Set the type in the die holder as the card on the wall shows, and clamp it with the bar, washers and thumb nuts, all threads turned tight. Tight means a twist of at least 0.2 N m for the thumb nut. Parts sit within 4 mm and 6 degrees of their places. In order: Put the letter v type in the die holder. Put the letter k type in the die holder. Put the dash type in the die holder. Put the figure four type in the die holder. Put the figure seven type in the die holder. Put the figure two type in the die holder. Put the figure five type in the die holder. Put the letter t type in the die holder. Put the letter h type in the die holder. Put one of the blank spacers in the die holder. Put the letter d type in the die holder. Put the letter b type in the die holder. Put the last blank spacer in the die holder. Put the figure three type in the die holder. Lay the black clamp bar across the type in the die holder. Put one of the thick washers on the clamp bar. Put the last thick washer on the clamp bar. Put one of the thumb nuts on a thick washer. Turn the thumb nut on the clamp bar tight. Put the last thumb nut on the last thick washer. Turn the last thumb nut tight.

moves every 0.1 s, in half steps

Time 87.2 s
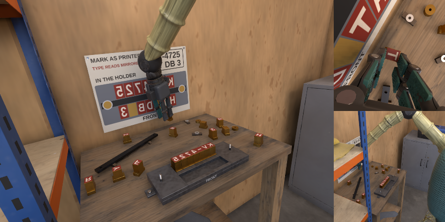C518 R492557417511596526569511428023e554425342

R526484459500450498500e557458499
R534486444498432500500e580452506
R541486433498418500500e594450508
R544486427498412500500e605456516
R542488427498410498500e614468525
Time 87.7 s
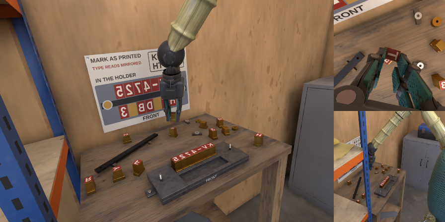C518 R502554401493596527599510491023e575412342

R542492427500408498500e622482536
R544494427500408500500e631496547
R546494425498410500500e638514558
R544494425498410498500e643532565
R544498425500410498500e640550569
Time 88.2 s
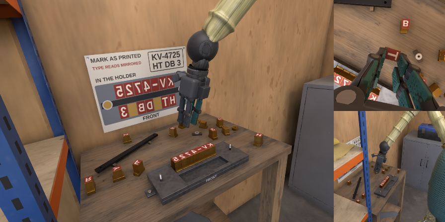C518 R514552380476596514571508570023e609412353

R544500427500408500500e634566570
R546500427500408500500e624576567
R546502425500410500500e611582559
R546504427500412500500e592582550
R543506431500414498500e571576542
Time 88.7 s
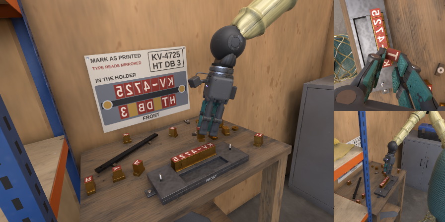C518 R526553360474596493494506600023e640430369

R538508438500422498500e550566535
R530510454498442500500e529550524
R520512468498460500500e516530516
R510510483498480498500e505518511
hold
